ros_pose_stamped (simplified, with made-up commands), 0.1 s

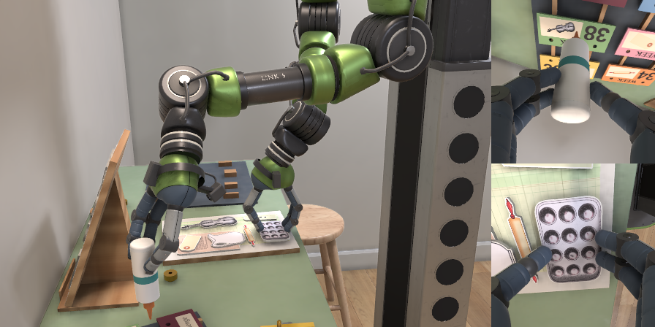R 243 24 37, 0 0 -100, -100 0 0, 41, tips 0 -29 144, 12 29 146, -12 29 147. L 493 366 173, 41 14 -90, -33 94 0, 25, tips 0 22 145, 12 -20 147, -12 -21 147. Base. Camera 447 1049 540, -13 -93 -33, -99 15 -2
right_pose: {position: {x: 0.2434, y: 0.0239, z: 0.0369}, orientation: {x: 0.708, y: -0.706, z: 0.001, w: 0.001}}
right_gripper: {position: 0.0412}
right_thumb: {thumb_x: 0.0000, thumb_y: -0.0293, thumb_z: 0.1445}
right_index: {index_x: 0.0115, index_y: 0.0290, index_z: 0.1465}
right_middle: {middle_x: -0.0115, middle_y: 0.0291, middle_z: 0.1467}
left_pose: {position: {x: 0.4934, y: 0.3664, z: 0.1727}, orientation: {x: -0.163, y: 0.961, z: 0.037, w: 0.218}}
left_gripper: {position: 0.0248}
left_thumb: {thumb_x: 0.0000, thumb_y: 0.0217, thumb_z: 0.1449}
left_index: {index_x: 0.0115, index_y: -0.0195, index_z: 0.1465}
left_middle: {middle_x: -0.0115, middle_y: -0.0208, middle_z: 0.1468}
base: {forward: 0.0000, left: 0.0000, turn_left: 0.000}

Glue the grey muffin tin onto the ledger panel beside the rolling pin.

right_pose: {position: {x: 0.2435, y: 0.0238, z: 0.0327}, orientation: {x: 0.708, y: -0.706, z: 0.001, w: 0.001}}
right_gripper: {position: 0.0264}
right_thumb: {thumb_x: 0.0000, thumb_y: -0.0154, thumb_z: 0.1405}
right_index: {index_x: 0.0115, index_y: 0.0183, index_z: 0.1439}
right_middle: {middle_x: -0.0115, middle_y: 0.0170, middle_z: 0.1435}
left_pose: {position: {x: 0.4935, y: 0.3666, z: 0.1728}, orientation: {x: -0.163, y: 0.961, z: 0.037, w: 0.218}}
left_gripper: {position: 0.0098}
left_thumb: {thumb_x: 0.0000, thumb_y: 0.0063, thumb_z: 0.1393}
left_index: {index_x: 0.0115, index_y: -0.0066, index_z: 0.1418}
left_middle: {middle_x: -0.0115, middle_y: -0.0086, middle_z: 0.1433}
base: {forward: -0.0001, left: 0.0000, turn_left: 0.000}
